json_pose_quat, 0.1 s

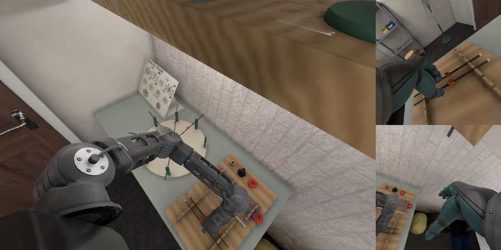R 361 -49 1301, 0 0 -100, 100 0 0, 96, tips 15 -12 123, 21 106 124, 4 106 125, -13 107 122. L 315 111 833, 0 0 -100, 96 27 0, 21, tips 15 -29 124, 24 -65 125, 7 -65 125, -10 -40 66. Base. Camera 190 70 1641, 25 58 -78, 92 -40 0
{"right": {"position": [0.361, -0.049, 1.301], "rotation": [0.000, -0.707, -0.707, 0.000], "gripper": 0.096, "thumb": [0.015, -0.012, 0.123], "index": [0.021, 0.106, 0.124], "middle": [0.004, 0.106, 0.125], "ring": [-0.013, 0.107, 0.122]}, "left": {"position": [0.315, 0.111, 0.833], "rotation": [0.001, 0.602, 0.798, 0.002], "gripper": 0.021, "thumb": [0.015, -0.029, 0.124], "index": [0.024, -0.065, 0.125], "middle": [0.007, -0.065, 0.125], "ring": [-0.010, -0.040, 0.066]}, "base": [0.000, 0.000, 0.000]}

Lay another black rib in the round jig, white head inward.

{"left": {"position": [0.315, 0.111, 0.827], "gripper": 0.015, "thumb": [0.015, -0.033, 0.124], "index": [0.024, -0.060, 0.125], "middle": [0.007, -0.060, 0.125]}}
